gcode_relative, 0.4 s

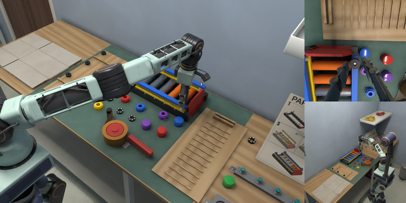R 649 -284 121, 0 0 -100, -96 -28 0, 40. Base. Camera -102 -668 924, 57 42 -70, 61 -79 2

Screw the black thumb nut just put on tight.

G91 G1 X0.2 Y1.1 Z-1.3 A0.1 B0.1 C31.9 S0.0
